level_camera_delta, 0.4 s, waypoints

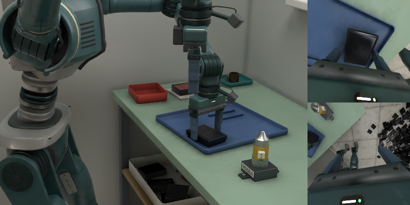R 88 342 1051, 0 100 0, -7 0 -100, 110. L 165 635 1430, 0 100 1, -80 1 -60, 86. Base. Camera 1514, 0 35 94, 100 -1 0

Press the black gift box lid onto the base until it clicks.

R500500500 L500491500500500500501 B500500500
